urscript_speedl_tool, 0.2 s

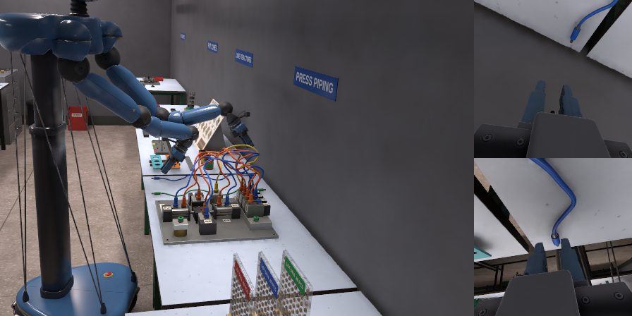R -308 711 2069, -54 83 -15, 27 0 -96, 24. L 103 591 2188, 60 80 0, -33 25 91, 24. Base. Camera 1559, 2 29 96, 100 -7 0

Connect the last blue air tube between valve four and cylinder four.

speedl(in_tool([-0.005, 0.001, 0.020, 0.00, 0.00, 0.00]), a=5) # right
rq_move(190) # right
speedl(in_tool([0.000, 0.000, 0.000, 0.00, 0.00, 0.00]), a=5) # left
rq_move(190) # left
set_base([0.000, 0.000, 0.00])
